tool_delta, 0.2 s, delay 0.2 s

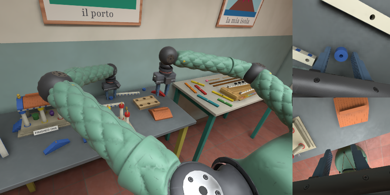R 126 440 760, 0 100 0, 92 0 38, 42. L -193 638 983, 0 100 0, -84 0 -54, 46. Camera 651, 5 53 85, 100 -9 0

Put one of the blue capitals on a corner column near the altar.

R500500500500500500500 L499499500500500500454
